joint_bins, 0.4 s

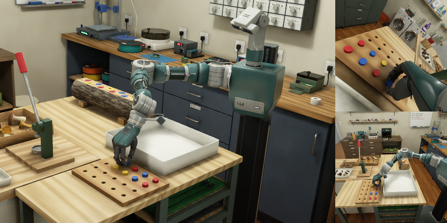R joints 94 52 -101 88 62 -60 57, 658 -261 31, -2 -1 -100, 98 -19 -1, 14, tips 15 32 124, 23 61 125, 6 62 125, -10 41 63, -21 39 56. Torso joints 615. Base. Camera 1965 555 800, -84 -42 -34, -47 88 6

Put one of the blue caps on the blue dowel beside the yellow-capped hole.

135 129 133 129 135 119 122 0 128 128 128 128 127 128 128 128 128 128 128 126 128 128 126 128 128 128 128
